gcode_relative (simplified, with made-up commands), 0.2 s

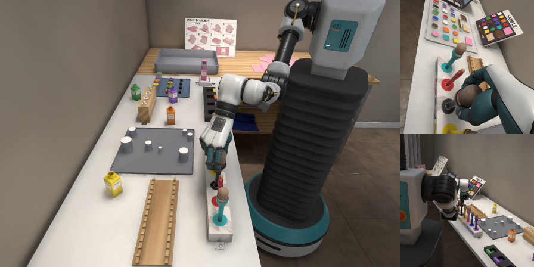R 660 -200 140, 0 5 -100, 100 0 0, 36, tips 16 21 125, 24 71 126, 6 71 125, -10 43 56, -22 41 51. Base. Camera 1169 5 620, -72 -39 -57, -49 87 3

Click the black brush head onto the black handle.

G91 G1 X0.3 Y-0.2 Z-7.5 A0.0 B0.0 C0.0 S19.4
M100 (thumb) 1.2 16.9 -8.3
M100 (index) -1.7 -9.6 -3.0
M100 (middle) -0.9 -7.5 -2.9
M100 (ring) 0.2 -0.3 1.4
